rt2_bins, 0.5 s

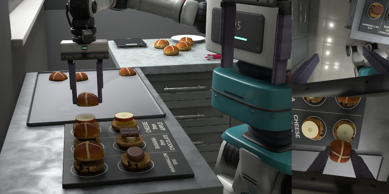R 473 -233 89, -1 0 -100, 92 -39 -1, 59. L 345 283 272, 0 0 -100, 0 -100 0, 128. Base. Camera 891 872 465, -46 -84 -30, -88 48 0

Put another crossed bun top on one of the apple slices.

0 147 160 108 127 128 139 138 128 128 128 128 128 128 0 128 128 128
